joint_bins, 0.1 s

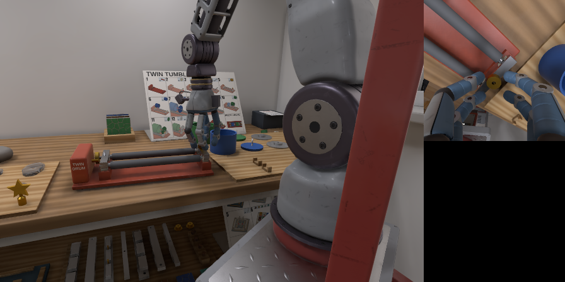R joints 16 14 130 -2 40 67, 654 -109 79, -8 -1 -100, 16 -99 -1, 30, tips 19 -23 146, 18 23 147, -18 23 146, -18 -23 146. Torso joints 382. Base. Camera 205 420 290, 60 -75 -28, -78 -63 3

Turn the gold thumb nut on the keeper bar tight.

128 127 130 124 126 92 60 128 128 128 128 128 128 128 128 128 128 128 128 128 128 128 128
